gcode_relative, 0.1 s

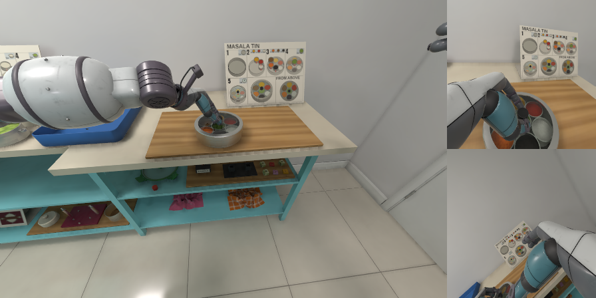R 593 -226 1213, 29 90 -32, 95 -29 5, 119, tips 21 -14 152, 30 130 154, 6 130 155. L 752 184 945, 24 -56 -79, -92 -39 0, 13, tips 25 -35 152, 23 -81 155, 9 -56 79. Camera 257 23 1244, 73 20 -65, 27 -96 0

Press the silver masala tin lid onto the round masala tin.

T1 G91 G1 X-0.1 Y-0.3 Z0.0
T2 G91 G1 X-0.1 Y0.2 Z3.1 A0.0 B0.0 C0.0 S18.8
T2 M100 (index) 0.0 -0.9 -0.5
